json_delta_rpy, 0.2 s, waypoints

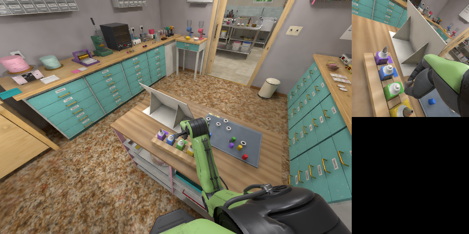R 476 -180 167, -1 0 -100, 99 -12 -1, 4, tips 15 33 124, 16 61 125, 7 44 67, -10 41 60. Base. Head -17 46. Camera 128 -23 709, 66 -21 -72, -30 -95 0

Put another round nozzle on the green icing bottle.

{"arm": {"position": {"x": -0.5, "y": -0.4, "z": 0.2}, "rotation": {"roll": -0.3, "pitch": -0.4, "yaw": -0.7}, "grip": 0.00, "thumb": {"thumb_x": 0.4, "thumb_y": 4.7, "thumb_z": -0.7}, "index": {"index_x": 0.7, "index_y": -5.2, "index_z": -1.0}, "middle": {"middle_x": -0.1, "middle_y": 0.0, "middle_z": -0.2}, "ring": {"ring_x": 0.0, "ring_y": -1.0, "ring_z": 1.2}}, "base": {"forward": 0.0, "left": 0.0, "turn_left": 2.3}}
